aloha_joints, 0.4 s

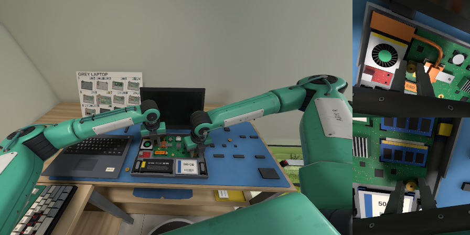R joints 101 46 -114 131 -96 73 -99, 420 -179 831, 1 0 -100, 6 -100 0, 25. L joints 79 19 -86 102 81 -93 78, 522 -1 840, 0 0 -100, -7 -100 0, 17. Torso joints 543. Base. Camera 137 -20 1341, 73 -17 -66, -23 -97 0
[1.387, 0.337, -1.494, 1.781, 1.405, -1.619, 1.366, 0.15, 1.761, 0.810, -1.985, 2.286, -1.668, 1.280, -1.734, 0.22, 0.543, 0.000, 0.000, 0.000]

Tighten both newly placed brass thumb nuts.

[1.414, 0.338, -1.527, 1.781, 1.424, -1.589, 0.415, 0.00, 1.726, 0.818, -1.948, 2.288, -1.682, 1.306, -0.772, 0.00, 0.544, 0.000, 0.000, 0.000]
